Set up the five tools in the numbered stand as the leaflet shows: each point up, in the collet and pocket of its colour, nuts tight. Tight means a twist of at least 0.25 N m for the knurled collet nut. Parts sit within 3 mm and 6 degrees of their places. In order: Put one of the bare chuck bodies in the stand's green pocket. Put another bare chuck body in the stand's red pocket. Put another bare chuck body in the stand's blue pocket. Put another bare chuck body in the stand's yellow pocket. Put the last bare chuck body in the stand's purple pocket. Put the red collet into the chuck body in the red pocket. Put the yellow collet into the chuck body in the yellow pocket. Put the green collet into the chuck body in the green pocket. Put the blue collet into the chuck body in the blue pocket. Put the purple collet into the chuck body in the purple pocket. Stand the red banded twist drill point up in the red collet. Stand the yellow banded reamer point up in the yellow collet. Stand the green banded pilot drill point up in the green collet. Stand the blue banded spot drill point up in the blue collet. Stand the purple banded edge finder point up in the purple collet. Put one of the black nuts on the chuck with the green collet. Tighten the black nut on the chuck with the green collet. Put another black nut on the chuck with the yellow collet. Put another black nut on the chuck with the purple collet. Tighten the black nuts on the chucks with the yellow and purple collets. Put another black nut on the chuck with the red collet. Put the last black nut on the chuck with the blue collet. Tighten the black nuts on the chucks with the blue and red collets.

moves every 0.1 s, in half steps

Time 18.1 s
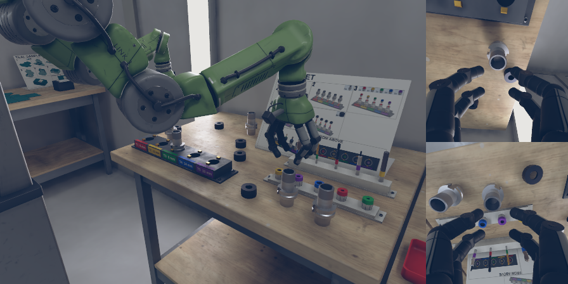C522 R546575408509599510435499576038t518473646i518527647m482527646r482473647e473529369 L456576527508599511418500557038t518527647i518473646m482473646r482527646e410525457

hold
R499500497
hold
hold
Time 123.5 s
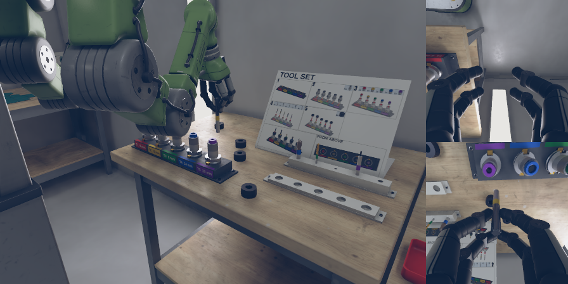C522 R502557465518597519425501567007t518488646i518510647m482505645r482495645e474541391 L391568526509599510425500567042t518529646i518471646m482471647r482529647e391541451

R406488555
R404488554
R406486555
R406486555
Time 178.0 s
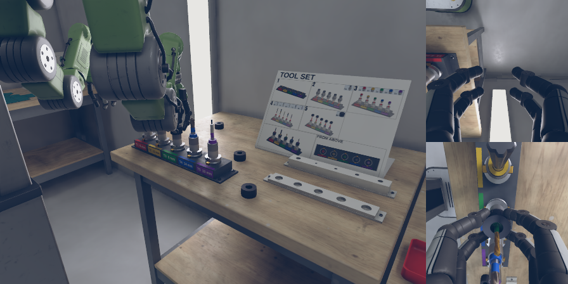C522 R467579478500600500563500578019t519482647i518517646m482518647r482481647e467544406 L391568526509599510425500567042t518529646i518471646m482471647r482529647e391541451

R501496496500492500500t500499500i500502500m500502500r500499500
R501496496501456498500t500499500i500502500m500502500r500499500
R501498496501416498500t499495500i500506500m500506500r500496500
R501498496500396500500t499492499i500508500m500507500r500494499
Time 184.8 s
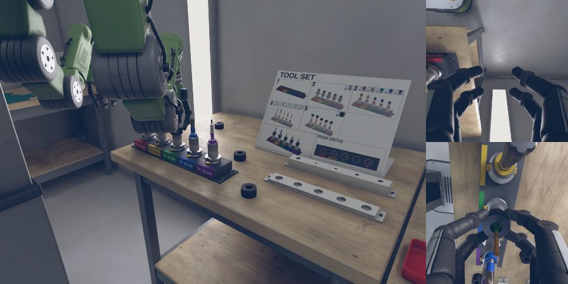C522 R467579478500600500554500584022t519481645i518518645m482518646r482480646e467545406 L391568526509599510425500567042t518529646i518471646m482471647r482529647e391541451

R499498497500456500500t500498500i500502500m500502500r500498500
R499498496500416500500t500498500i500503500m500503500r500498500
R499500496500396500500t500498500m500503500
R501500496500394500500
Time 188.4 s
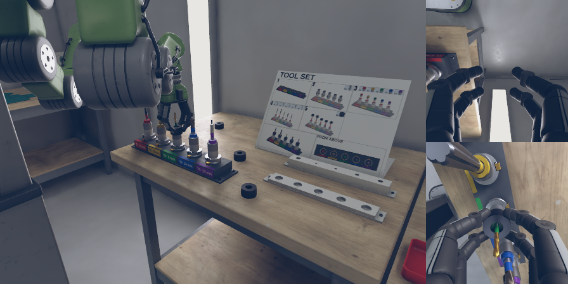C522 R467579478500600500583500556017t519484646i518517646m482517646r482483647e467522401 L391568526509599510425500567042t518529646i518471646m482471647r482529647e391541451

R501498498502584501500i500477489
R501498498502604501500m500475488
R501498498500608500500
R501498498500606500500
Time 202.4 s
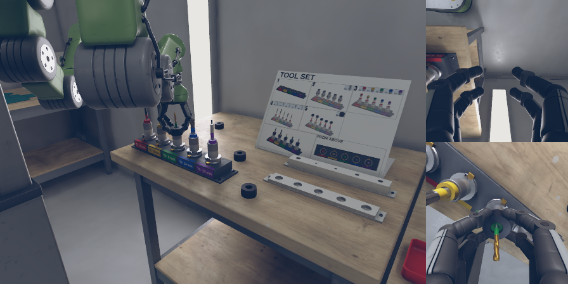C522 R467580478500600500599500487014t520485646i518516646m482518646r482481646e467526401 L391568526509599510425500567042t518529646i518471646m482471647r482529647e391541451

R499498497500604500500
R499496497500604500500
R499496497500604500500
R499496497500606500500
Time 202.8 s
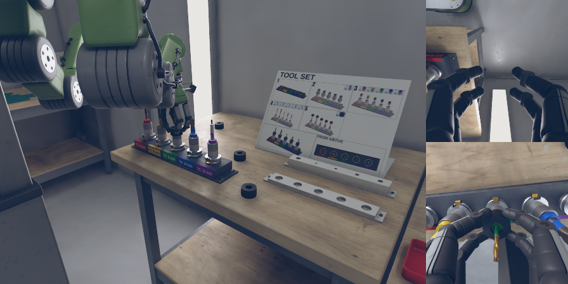C522 R467580478500600499563500422014t520486646i518516646m482518646r482481646e467529402 L391568526509599510425500567042t518529646i518471646m482471647r482529647e391541451

R499496497501606498500
R499496497501604498500
R501496498500604500500
R501496498500604500500
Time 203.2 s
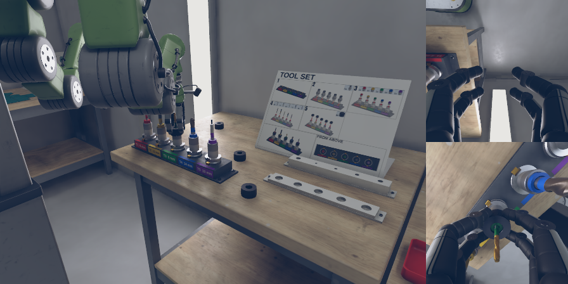C522 R467580477500600499491499400014t520486646i518516646m482518646r482481646e467533402 L391568526509599510425500567042t518529646i518471646m482471647r482529647e391541451

R500496500500606500500
R500496500501606498500
R501496498501606498500
R501496498500604500500
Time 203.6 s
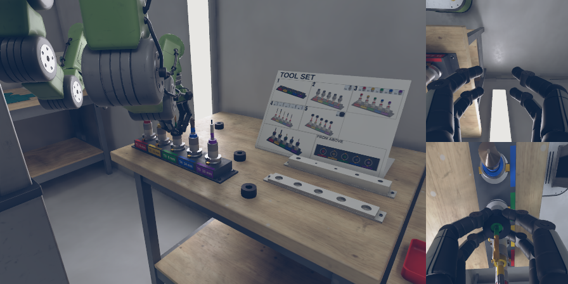C522 R467580478500600500424500435014t520486646i518516646m482518646r482481646e467536403 L391568526509599510425500567042t518529646i518471646m482471647r482529647e391541451

R501496498500604500500
R501496498500606500500
R501496498500606500500
R501496498500606500500
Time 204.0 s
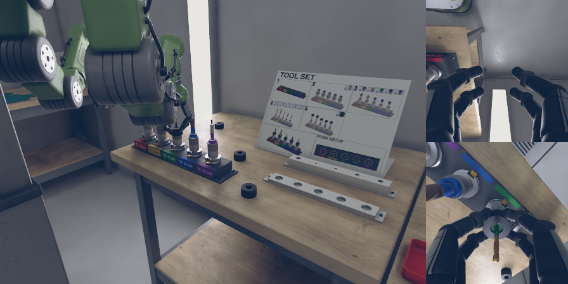C522 R467580477500600500400500506014t520486646i518515646m482518646r482481646e467539404 L391568526509599510425500567042t518529646i518471646m482471647r482529647e391541451

R501496498500604500500
R501496498500604500500
R503496499500606500500e499502504
R503496499501608498500e499494502
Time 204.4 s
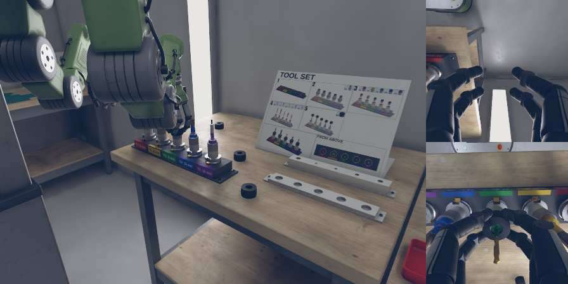C522 R466580477499600499431500572007t520489645i518512645m482520646r482480646e467542404 L391568526509599510425500567042t518529646i518471646m482471647r482529647e391541451

R503496499501586498500i500480490
R504496499500546500500t499509495i500481490
hold
hold
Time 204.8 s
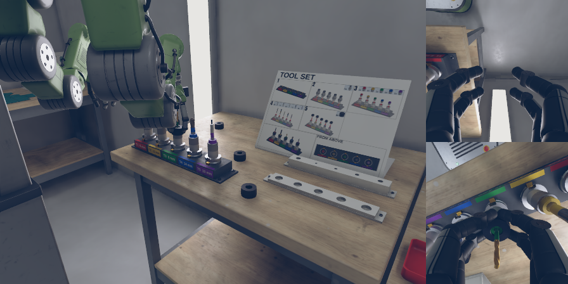C522 R466580478500600499454500589000t519493642i518509644m482521647r482478647e467541405 L391568526509599510425500567042t518529646i518471646m482471647r482529647e391541451

Ri500484491
R505498497501526498500
R505498497501566498500
R504496499500574500500m500472488
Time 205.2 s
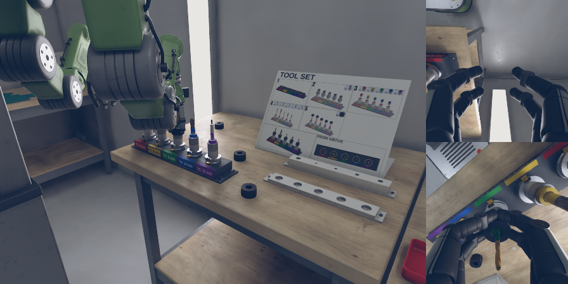C522 R466580478500600500480500598000t519494642i518505643m482523647r482479647e467542405 L390568526509599510425500567042t518529646i518471646m482471647r482529647e391541451

R505496497500544500500
hold
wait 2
Rt500504498i500491494m500472488r500526489
R507494498t500495501i500503499m500483494r500514495
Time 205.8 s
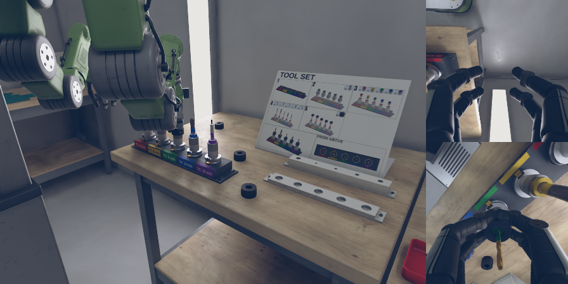C522 R466580478500600500491500600000t519493642i518504643m482524647r482479647e467543405 L391568526509599510425500567042t518529646i518471646m482471647r482529647e391541451

Rt500485504i500516503m500497498r500501499
R505496497501494498500t500482504i500521504m500501499r500496500
R505498497501458498500i500523504m500501499r500496500e501488498 Le499502502
R503500497500420500500i500519503r500496500
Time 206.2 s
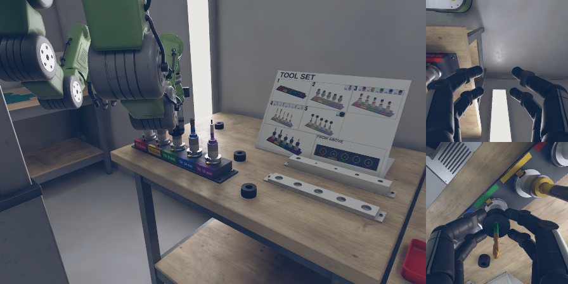C522 R467580478500600500479500598030t519476646i518522646m482525646r482476647e467542405 L391568526509599510425500567042t518529646i518471646m482471647r482529647e391541451

R501500496500402500500i500507501r500498500
R499500497500396500500i500499500
R499500497500396500500r500501500
R499498497500396500500i500496500
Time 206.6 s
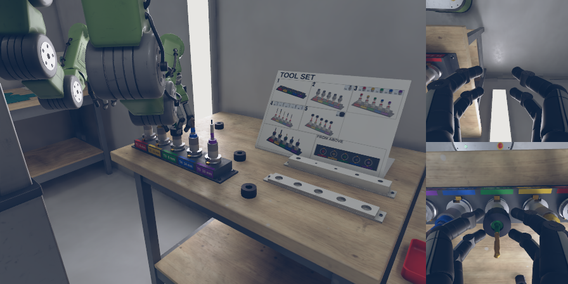C522 R467580478500600500419500558038t519474646i518528647m482526646r482474647e467539404 L391568526509599510425500567042t518529646i518471646m482471647r482529647e391541451

R501498496500396500500i500498500
R501498498500396500500t500502500i500497500m500498500r500503500
R501500496500396500500t500508500i500492500m500492500r500508500
R499500497500404500500t500511500i500487500m500489500r500512500
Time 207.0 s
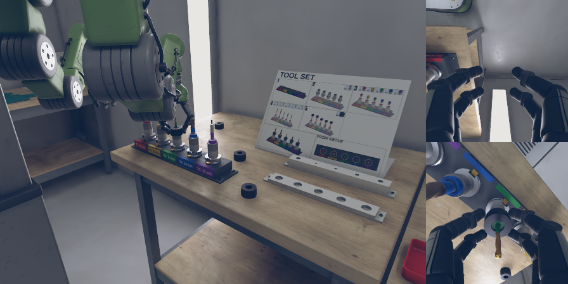C522 R467580478500600500401500485031t519477646i518524647m482523646r482477647e467536403 L391568526509599510425500567042t518529646i518471646m482471647r482529647e391541451

R499498497500438500500t499505500i500495499m500495500r500505499
Rt499502499i500492497m500494498r500506498
Rt499509496i500483492m500486494r500515493
R501498496502500501500t500515493i500475489m500479490r500523489
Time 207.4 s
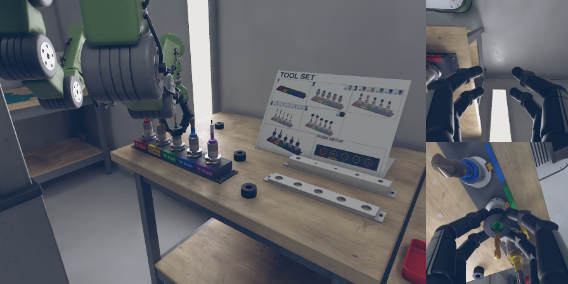C522 R467580478500600499409500459023t519481646i518520647m482518646r482482646e467535403 L391568526509599510425500567042t518529646i518471646m482471647r482529647e391541451

Ri500477490r500522490
hold
R501496498500508500500i500476490
R501496498500546500500t499514494i500476489m500480491r500521490
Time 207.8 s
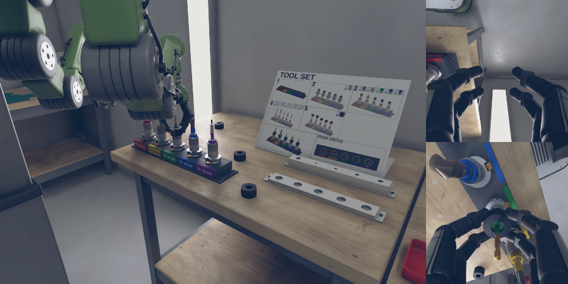C522 R467580478500600500408500461020t520483645i518519646m482517645r482483645e467536403 L391568526509599510425500567042t518529646i518471646m482471647r482529647e391541451

R501496496500586500500t499511495i500480491m500484493r500518492
R501496496500608500500t499508497i500484494m500488496r500514495
R501496498500606500500t499510496i500484494m500485494r500516494
R501496498500570500500t499513495i500482492m500481492r500518492
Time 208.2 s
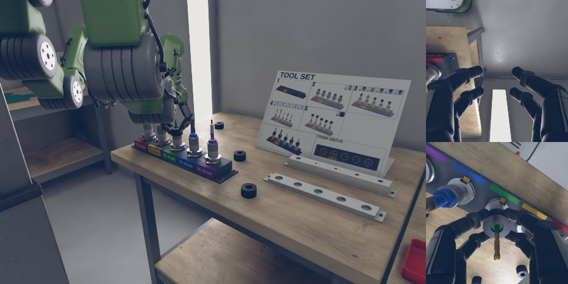C522 R467580478500600500403500526020t519482645i518517646m482518645r482484645e467538403 L391568526509599510425500567042t518529646i518471646m482471647r482529647e391541451

Rt500515494i500479491m500478491r500520491
R501496498500512500500
Rm500479491
Rt500512496i500484494m500484494r500516494
R501494496t500504498i500494498m500494498r500506498
Rt500499500i500501500m500501500r500499500
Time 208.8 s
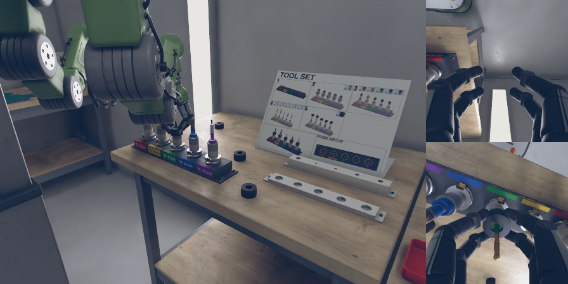C522 R467580478500600500406500535020t519482646i518517646m482518646r482484646e467539404 L391568526509599510425500567042t518529646i518471646m482471647r482529647e391541451

R501494498t500499500m500501500r500498500
Rt500498500i500502500m500501500r500498500
Rt500498500i500502500m500501500r500498500
Rt500497499i500502499m500503499r500497499
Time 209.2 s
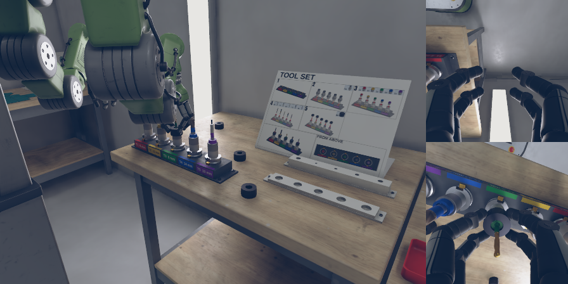C522 R467580478500600500408500538027t519478646i518521646m482520646r482481646e467539404 L391568526509599510425500567042t518529646i518471646m482471647r482529647e391541451

Rr500497499
Rt500499500m500502500
R499498496t500501500r500499500
Ri500501500r500499500
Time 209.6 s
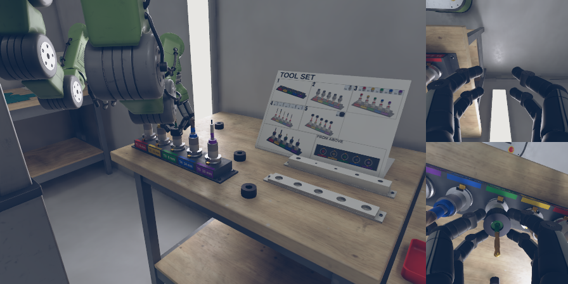C522 R467579478500600500408500539029t519477645i518522645m482523646r482478645e467539404 L391568526509599510425500567042t518529646i518471646m482471647r482529647e391541451

Rt500499501i500502501m500501501r500497501
Rm500502501
Rt500498501i500502501r500497501
hold
R499486497i500501500m500501500 L507490498501498498500
R499460497500496500500t499499500i500501500 L520472502
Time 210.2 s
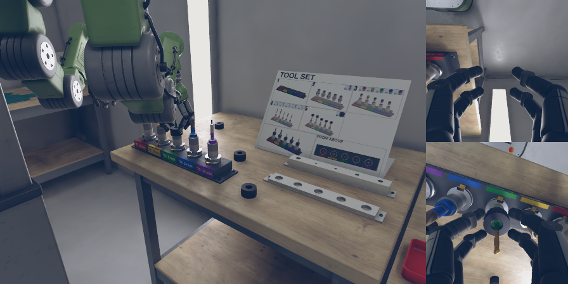C522 R467577478500600500408500539034t519475646i518525646m482525647r482475646e467538404 L392567527510599511425500566042t518529646i518471646m482471647r482529647e391541451

R501434498500492500500 L544470507503498499500
R501414496500492500500 L573482514505496497500
R506420495500492500500t500496500i500504500m500504500r500496500 L595500519506496495500
R512442495500492500500 L602510521506498495500
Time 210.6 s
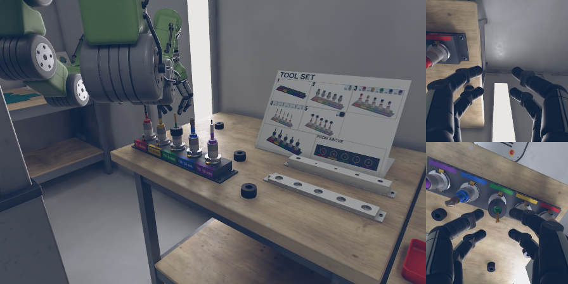C522 R467562477500600500406500533038t518473646i518527647m482527647r482473646e467528405 L408565530511598514423500564042t518529646i518471646m482471647r482529647e394540454

R526470496500492500500 L602518521504498495500
R544490495500492500500 L600520521504496495500
R557506492500492500500 L602520521506496495500
R564518490500492500500 L602518521506498495500
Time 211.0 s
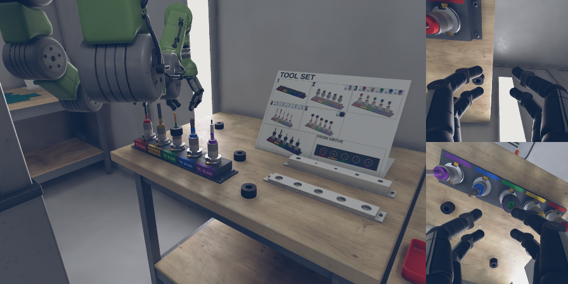C522 R477561477500600500404500527042t518471646i518529647m482529647r482471646e470525405 L429569536513598516422500562042t518529646i518471646m482471647r482529647e401545460

R566526489500492500500 L602518521506498495500
R566530489500492500500 L600520521506496495500
R566532491501492498500 L600520521506496495500
R566532491501492498500 L600520521506498495500
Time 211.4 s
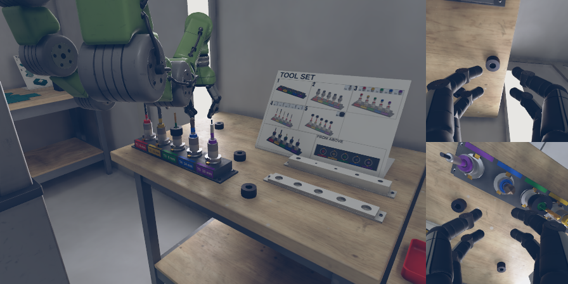C522 R491567475500600500402500521042t518471646i518529647m482529647r482471646e475529404 L451574541514597519421500561042t518529646i518471646m482471647r482529647e409546465

R566530491500492500500 L600520521506498495500
R564530490500494500500 L600520521506496495500
R564532490501494498500 L602520521506496495500
R564534490501492498500 L600520521506498494500
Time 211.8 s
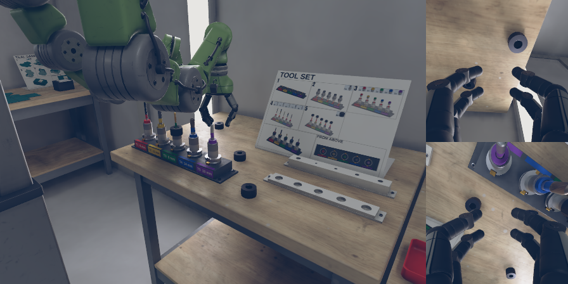C522 R505575474500600500401500516042t518471646i518529647m482529647r482471646e480532404 L472579546516596522419500559042t518529646i518471646m482471647r482529647e419542470

R564536490501492498500 L600520521506498494500
R559540491501492498500 L600520522506496495500
R550544493503492499500 L600522522506496495500
R542548492503492499500 L596526521506498495500
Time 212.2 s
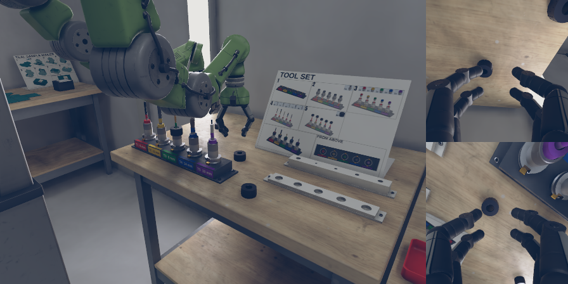C522 R517584473500600500401500510042t518471646i518529647m482529647r482471646e484535404 L494584551517595525418500557042t518529646i518471646m482471647r482529647e431534476

R530544492500494500500 L581530517506498495500
R516534496500496500500e505452497 L553534510506498495500e526474512
R505522497e499450496 L526528504506498495500
L506514500
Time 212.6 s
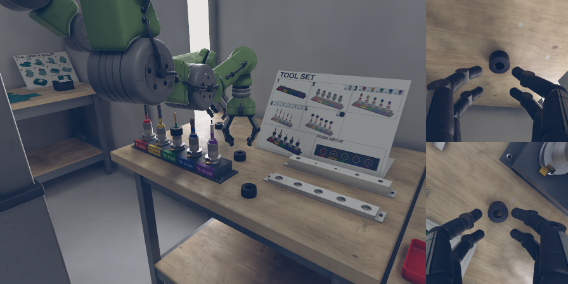C522 R520591472499600499400499507042t518471646i518529647m482529647r482471646e486531403 L504591553518594528417500556042t518529646i518471646m482471647r482529647e439528479

R497498497
hold
hold
hold
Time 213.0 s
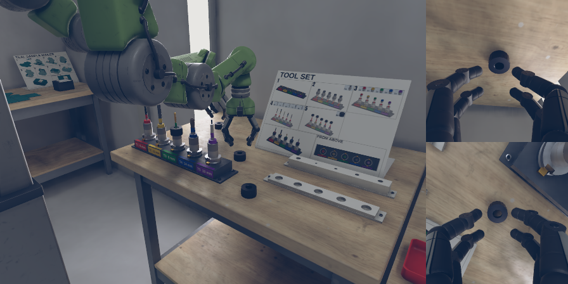C522 R520590472500600500400500508042t518471646i518529647m482529647r482471646e485530403 L504591553519594528417500556042t518529646i518471646m482471647r482529647e439528479

hold
R500498500
hold
hold
hold
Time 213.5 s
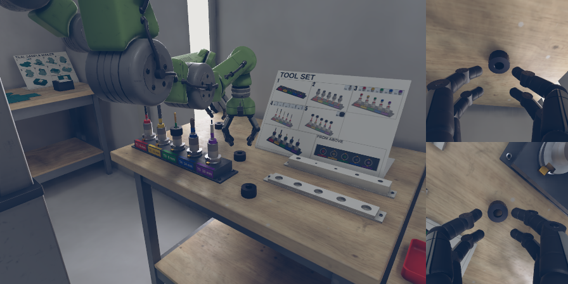C522 R520590472500600500400500508042t518471646i518529647m482529647r482471646e486530403 L504591553519594529417500556042t518529646i518471646m482471647r482529647e439528479

R498514499 L496512501e503506505
R496530499 L495528503
R496540499 L496540501
R500540500 L500538500
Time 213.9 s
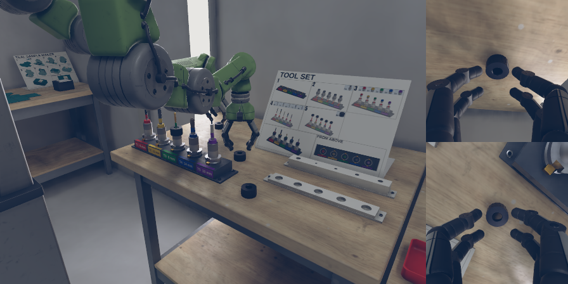C522 R520596473500600500400500508042t518471646i518529647m482529647r482471646e485533403 L504596554519594529417500556042t518529646i518471646m482471647r482529647e439529480

R499538497 L497538497
R499530497t500502500i500497500m500497500r500502500 L499528497t500498500i500502500m500503500r500497500
R499518497t500508500i500492500m500492500r500508500 L497518497t500492500i500508500m500508500r500492500
R499510497t500511500i500488500m500488500r500511500 L497508495t500489500i500511500m500512500r500488500
